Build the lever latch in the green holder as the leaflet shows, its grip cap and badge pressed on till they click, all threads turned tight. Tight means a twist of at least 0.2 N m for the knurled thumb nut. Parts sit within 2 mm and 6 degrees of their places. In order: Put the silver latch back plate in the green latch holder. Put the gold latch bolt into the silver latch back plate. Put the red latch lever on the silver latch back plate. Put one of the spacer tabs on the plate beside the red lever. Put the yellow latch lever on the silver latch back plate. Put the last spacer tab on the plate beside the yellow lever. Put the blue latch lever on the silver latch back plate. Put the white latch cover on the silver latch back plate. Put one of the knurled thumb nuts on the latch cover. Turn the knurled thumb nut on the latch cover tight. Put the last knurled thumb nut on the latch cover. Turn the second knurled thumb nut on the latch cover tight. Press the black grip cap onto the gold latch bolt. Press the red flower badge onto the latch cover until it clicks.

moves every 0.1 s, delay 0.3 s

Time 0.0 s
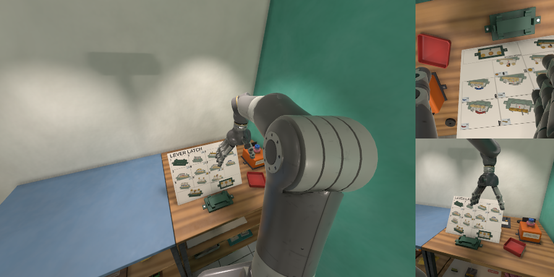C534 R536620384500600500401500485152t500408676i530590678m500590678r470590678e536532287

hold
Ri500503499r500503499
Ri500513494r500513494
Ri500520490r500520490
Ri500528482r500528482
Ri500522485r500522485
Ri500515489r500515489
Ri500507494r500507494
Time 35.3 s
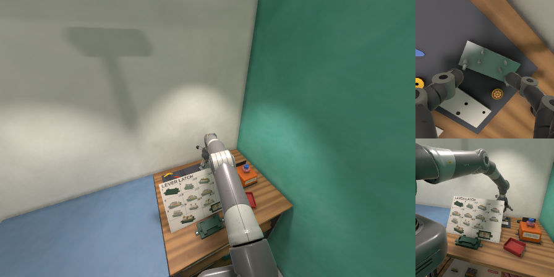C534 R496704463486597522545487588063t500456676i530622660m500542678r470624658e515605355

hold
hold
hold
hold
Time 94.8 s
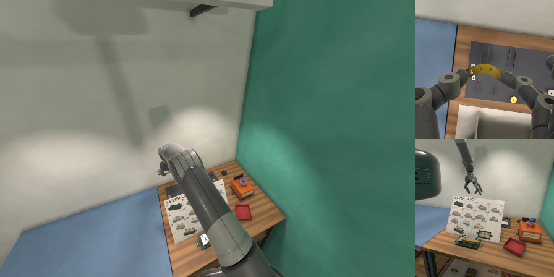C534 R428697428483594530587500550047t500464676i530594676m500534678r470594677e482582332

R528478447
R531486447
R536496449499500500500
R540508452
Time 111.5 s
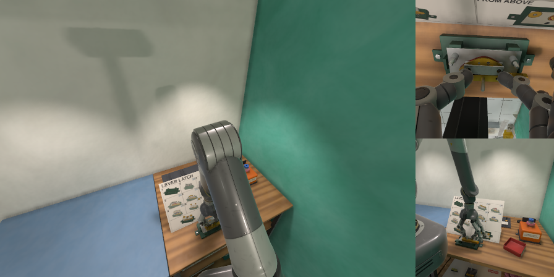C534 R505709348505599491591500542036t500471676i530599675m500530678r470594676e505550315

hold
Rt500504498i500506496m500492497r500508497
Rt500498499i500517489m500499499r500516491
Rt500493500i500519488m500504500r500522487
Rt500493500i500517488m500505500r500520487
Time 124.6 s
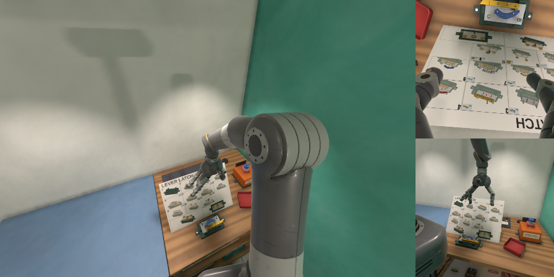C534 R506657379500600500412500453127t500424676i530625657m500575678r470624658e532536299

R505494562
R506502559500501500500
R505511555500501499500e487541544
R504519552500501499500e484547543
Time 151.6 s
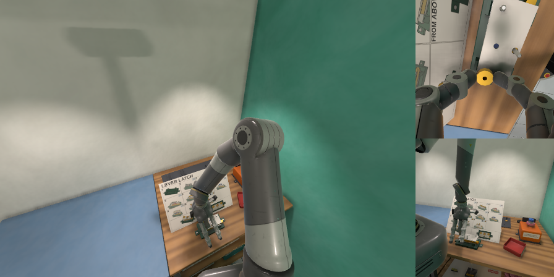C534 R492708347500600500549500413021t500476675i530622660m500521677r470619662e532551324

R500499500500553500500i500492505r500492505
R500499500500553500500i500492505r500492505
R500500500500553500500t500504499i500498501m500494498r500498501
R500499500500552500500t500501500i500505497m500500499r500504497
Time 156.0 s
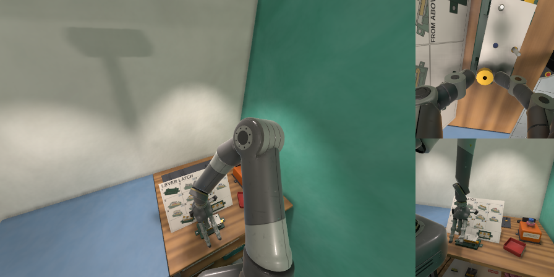C534 R492707347500600500564500423027t500474675i530621660m500524678r470619662e534551325

Rt500505498i500499501m500489496r500494505
R500500500500503500500i500494505m500490496r500493506
R500500500500507500500t500504499i500493506m500493498r500492506
R500500500500520500500i500492506m500493498r500492506
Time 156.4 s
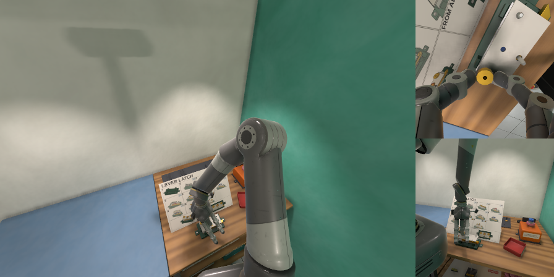C534 R492707347500600500575500434024t500475675i530621660m500522678r470624658e535552326

R500500500500539500500t500504499i500494504r500492506
R500500500500550500500i500497502m500491497r500492505
R500500500500552500500t500506499i500499500m500490497r500492505
R500500500500553500500t500507498m500488496r500492505
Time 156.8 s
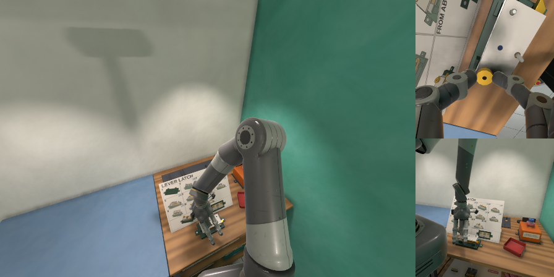C534 R492708347500600500564500423022t500476675i530613667m500521678r470615665e534552325

R500500501500553500500m500487496r500492505
R500500500500553500500t500508497i500504497m500486495r500492505
R500500500500553500500i500505497r500494503e480496490
R500500500500553500500t500504499i500503498m500493498r500499500
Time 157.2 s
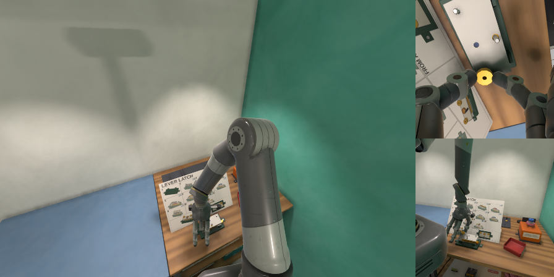C534 R492708347500600500490500401021t500477675i530604673m500521678r470606671e527549322

R500499500500552500500t500499500i500501500m500501500r500504498
R500499500500537500500t500498500m500502500r500505497
R500500500500511500500t500497500i500498501m500503500
R500500500500484500500
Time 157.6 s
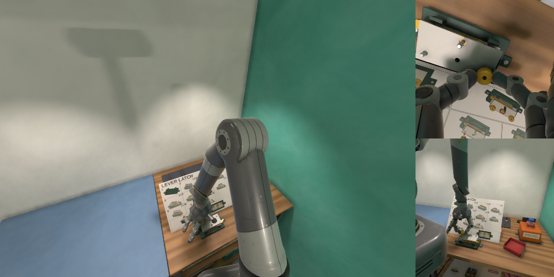C534 R492708347500600500420500441020t500477675i530605672m500520678r470598675e519548318

R500500500500462499500i500502499m500502500r500502499
R500500500500450499500i500509495r500510494
R500500500500446500500t500499500i500516489m500501500r500514491
R501500500500447500500i500518487m500501500r500516489
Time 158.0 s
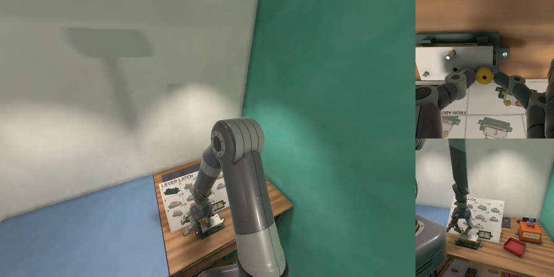C534 R492707347500600500412500452027t500474675i530600675m500524678r470603672e519548318

R501500500500447500500i500514489r500512491
R500500500500447500500i500510491r500508493
R500500500500448500500i500505495r500505496
R500500500500448500500t500504500i500506494m500495500
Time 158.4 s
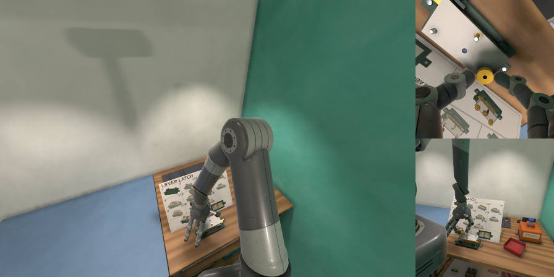C534 R492707347500600500466500406028t500473675i530613666m500525678r470615665e524549321

R500500500500447500500r500502498
R500500500500462500500
R500500500500489500500t500499500i500506495m500498499
R499500500500516500500t500502499i500504496m500494497r500501499
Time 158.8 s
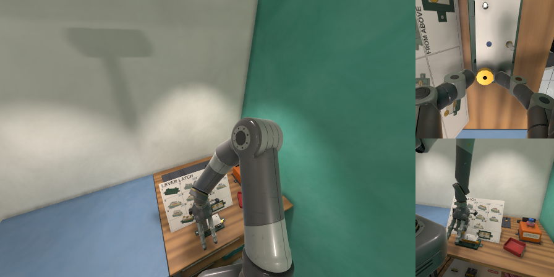C534 R492707347500600500546500411028t500473675i530618662m500525678r470625657e532551324

R499500500500539500500t500506498i500499500m500488496r500498502
R500500500500551500500t500508497i500493506m500486495r500494505e483494493
R500500500500553501500t500507498i500492506r500492506
R499500501500553500500t500507498i500492506m500487496r500492506
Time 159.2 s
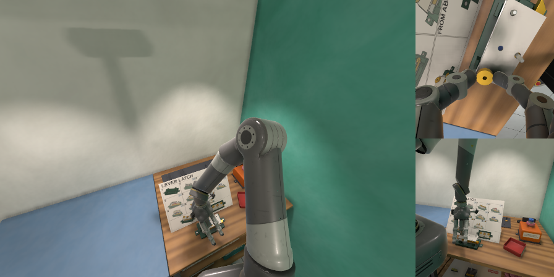C534 R492707347500600500565500424023t500476675i530622660m500521678r470620661e534552325

R500500501500553500500i500492506r500494504
R500500501500553500500i500497502r500494504
R500499500500553500500r500495503
R500500500500553500500t500503499m500493498r500499501
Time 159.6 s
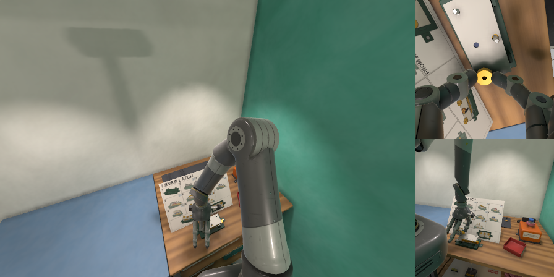C534 R492708347500600500490500401019t500477675i530612668m500520677r470613667e527549322

R500500501500552500500t500501500i500502499m500501500r500503498
R500500501500537500500t500499500m500502500
R500500500500511500500t500497500m500503500e493499496
R500500500500484500500r500503498
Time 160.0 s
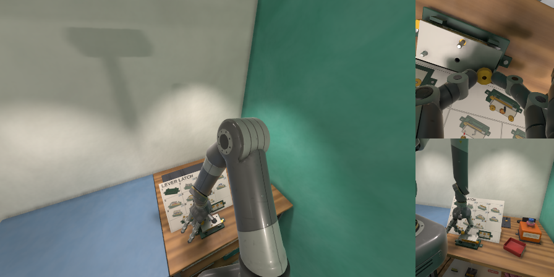C534 R492708347500600500420500441019t500477675i530605672m500520677r470607670e520548319

R500500499500462500500
R501500500500450500500
R501500500500447500500i500507495m500502500r500506496
R500500500500447500500t500499500i500510493r500505496
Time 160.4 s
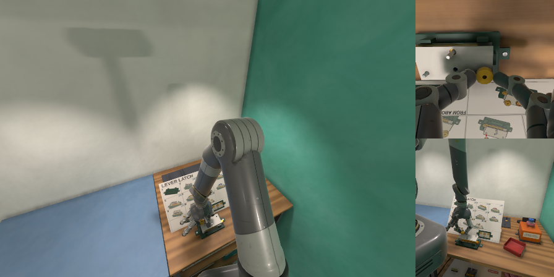C534 R492707347500600500409500459025t500475675i530608670m500523678r470608671e518547317

R500500500500447500500i500510493r500505496
R500500500500447500500i500507494r500505496
R500500500500447500500t500499501i500506495r500506496
R500500500500448500500t500503501i500507494m500496501r500512490
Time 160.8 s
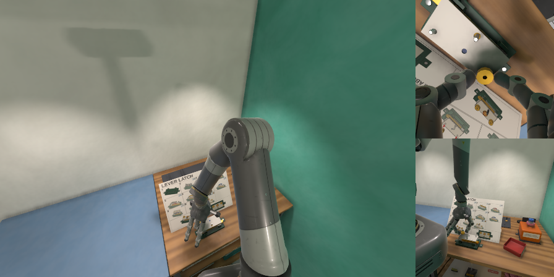C534 R492707347500600500466500406027t500474675i530613667m500524678r470613667e525549321

R500500500500448500500
R500500500500462500500t500504500i500503497m500496500
R500500500500489500500t500503499i500501499m500495498r500502498
R500500500500517500500t500506498i500497503m500490496r500497502
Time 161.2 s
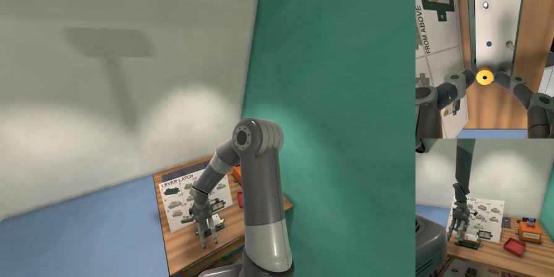C534 R492707347500600500547500411028t500473676i530622660m500524678r470618663e533551325

R500500500500539500500t500508497i500493506m500487495r500493506e485494493
R499500500500550500500i500493506r500492506
R499500500500553500500i500492506m500488496r500492506
R500499500500553500500t500508498i500492506m500487496r500492506
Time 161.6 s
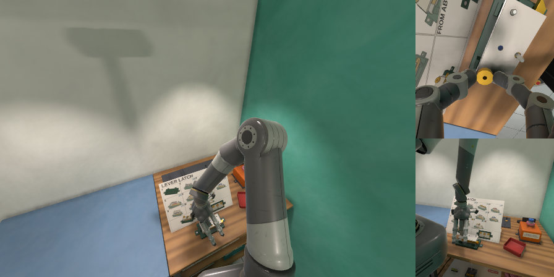C534 R492707347500600500564500423022t500476676i530624658m500522678r470623658e535552326

R500499500500552500500i500492506r500492505
R500500500500553500500i500492505r500492505
R500500500500553500500i500492505m500488496r500492505
R500500500500552500500t500504499i500498501m500494498r500499501
